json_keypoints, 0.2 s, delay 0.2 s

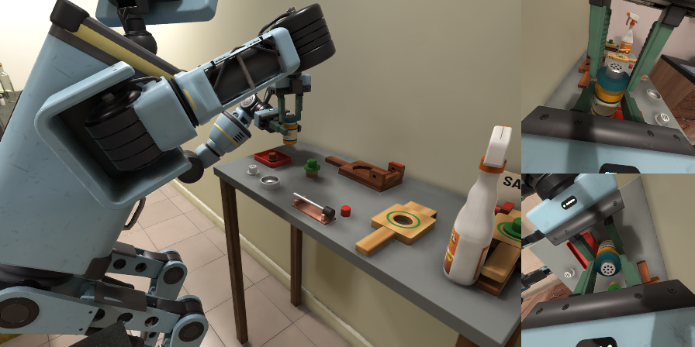R 545 18 129, 0 0 -100, 100 -9 0, 42. L 546 14 91, 14 -97 -19, -99 -14 -1, 43. Base. Camera 61 -754 366, 40 82 -42, 89 -46 -4
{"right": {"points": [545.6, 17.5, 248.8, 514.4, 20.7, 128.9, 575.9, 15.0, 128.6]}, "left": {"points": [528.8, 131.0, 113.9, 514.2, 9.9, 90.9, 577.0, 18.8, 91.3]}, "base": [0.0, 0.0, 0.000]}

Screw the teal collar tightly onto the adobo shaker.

{"right": {"points": [545.0, 17.6, 247.6, 518.8, 18.9, 127.7, 570.8, 17.0, 127.5]}, "left": {"points": [528.3, 131.4, 114.4, 518.6, 10.9, 91.8, 572.0, 18.6, 92.3]}, "base": [0.1, 0.1, 0.000]}
